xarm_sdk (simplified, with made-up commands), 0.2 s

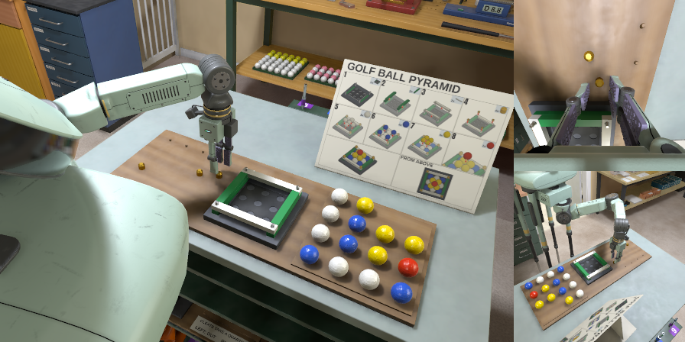R 715 -50 61, 0 0 -100, 97 -25 0, 33. Base. Camera -50 -296 703, 75 14 -64, 22 -98 4
arm.set_servo_cartesian([715.4, -50.4, 60.8, 180.0, 0.1, 75.4])
arm.set_gripper_position(234)
base.move(0.0, 0.0, 0.0)

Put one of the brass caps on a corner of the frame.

arm.set_servo_cartesian([715.7, -49.5, 41.8, 180.0, 0.1, 75.4])
base.move(0.1, 0.0, 0.0)
